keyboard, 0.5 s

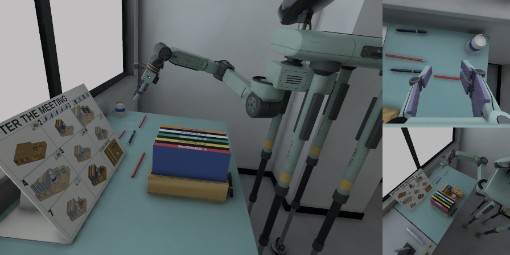R -230 340 1062, -45 89 -5, -9 1 100, 60. Base. Camera 1269, 4 41 91, 99 -10 0

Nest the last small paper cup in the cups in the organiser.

> a79 f26 w73 q16
